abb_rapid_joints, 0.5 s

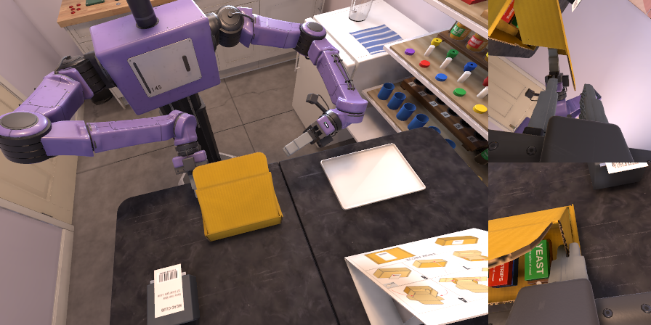R joints 106 24 62 124 -102 -106 155, 491 -73 133, 75 -17 -64, -22 -98 0, 2. L joints 60 66 116 88 -2 -80 50, 536 211 221, 5 -98 -22, 41 -18 89, 30. Torso joints 839. Base. Camera 819 -32 760, -49 17 -85, 44 89 -7
T_ROB_R: MoveAbsJ [106.5,24.2,62.1,124.5,-102.3,-105.7,154.7], vmax, fine, tool0;
T_ROB_R: g_MoveTo 1.8;
T_ROB_L: MoveAbsJ [60.0,65.7,116.2,88.0,-1.9,-79.8,49.7], vmax, fine, tool0;
T_ROB_L: g_MoveTo 29.8;
Set_torso [839.4];
Set_base [0.0,0.0,0.0];

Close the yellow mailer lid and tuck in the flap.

T_ROB_R: MoveAbsJ [106.5,24.1,62.0,124.7,-102.6,-105.9,155.2], vmax, fine, tool0;
T_ROB_R: g_MoveTo 0.0;
T_ROB_L: MoveAbsJ [62.0,49.0,111.7,69.6,15.2,-101.7,72.7], vmax, fine, tool0;
Set_base [0.1,0.0,0.0];
